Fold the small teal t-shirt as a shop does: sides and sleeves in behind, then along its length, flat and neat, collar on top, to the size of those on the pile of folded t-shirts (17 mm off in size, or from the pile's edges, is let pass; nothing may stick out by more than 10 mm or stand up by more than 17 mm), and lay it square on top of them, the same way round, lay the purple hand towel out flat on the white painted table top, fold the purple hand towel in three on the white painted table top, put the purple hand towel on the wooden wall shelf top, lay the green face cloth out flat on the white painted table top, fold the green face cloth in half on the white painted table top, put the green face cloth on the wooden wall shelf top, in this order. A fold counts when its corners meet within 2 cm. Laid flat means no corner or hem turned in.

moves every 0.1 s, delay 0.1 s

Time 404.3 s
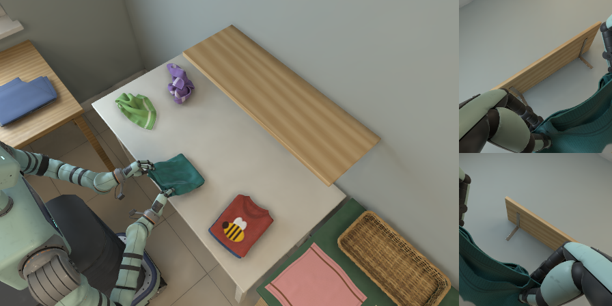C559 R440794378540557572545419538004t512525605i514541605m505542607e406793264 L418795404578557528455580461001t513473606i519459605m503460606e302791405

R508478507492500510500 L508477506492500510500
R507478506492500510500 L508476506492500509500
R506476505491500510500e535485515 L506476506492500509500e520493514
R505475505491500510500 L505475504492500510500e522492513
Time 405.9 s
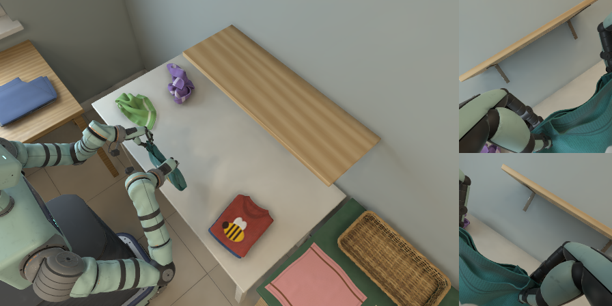C559 R445756382501592539573473562004t512525605i515540605m505541607e442770296 L423756408540592495427528438001t513473606i519459605m503460606e343779410

hold
hold
hold
hold
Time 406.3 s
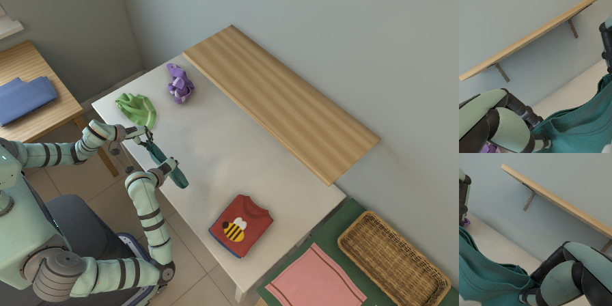C559 R445756382501592539573473562004t512525605i515540605m505541607e442770296 L423756408539592495427528437001t513473606i519459605m503460606e343778410

hold
hold
hold
hold
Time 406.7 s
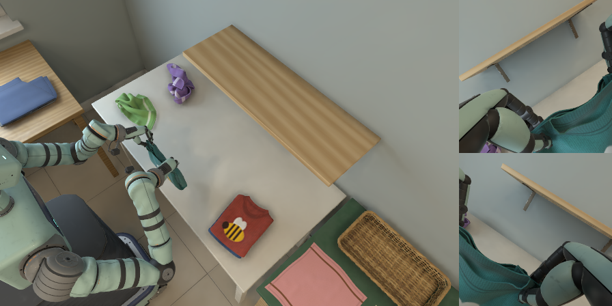C559 R445756382501592539573472562004t512525605i515540605m505541607e442770296 L423756408539592495427528437001t513473606i519459605m503460606e343778410

hold
hold
hold
hold
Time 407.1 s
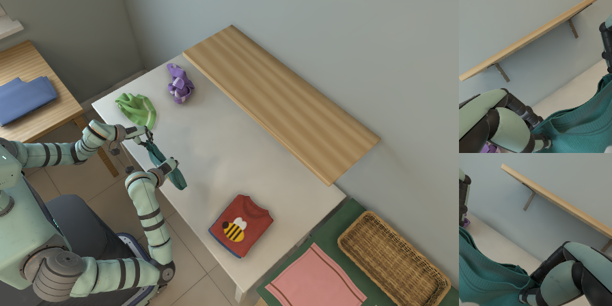C559 R445756382501592539573472562004t512525605i515540605m505541607e442770296 L423756408539592495427528437001t513473606i519459605m503460606e343778410

hold
hold
hold
hold
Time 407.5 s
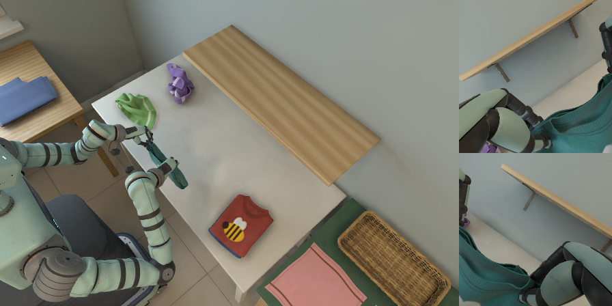C559 R445756382501592539573472562004t512525605i515540605m505541607e442770296 L423756408539592495427528437001t513473606i519459605m503460606e343778410

hold
hold
hold
B500499500
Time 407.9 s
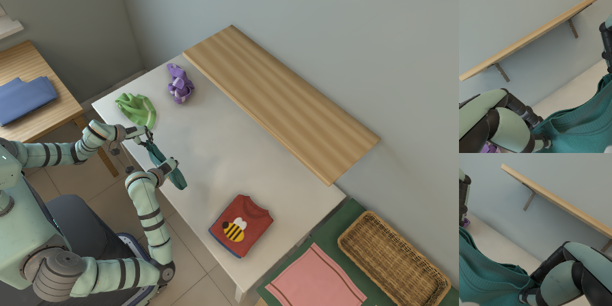C559 R445756382501592539573472562004t512525605i515540605m505541607e442770296 L423756408539592495427528437001t513473606i519459605m503460606e343778410

B500494502
B500486504
B501477505
B502470507
